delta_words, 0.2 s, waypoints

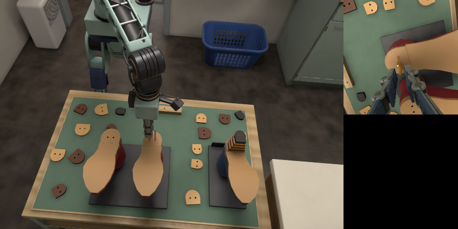R -38 696 433, 0 100 0, -4 0 -100, 17. Base. Camera 932, 4 82 58, 100 -5 0

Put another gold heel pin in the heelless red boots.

R left 1 up 17 away 7 B500500500
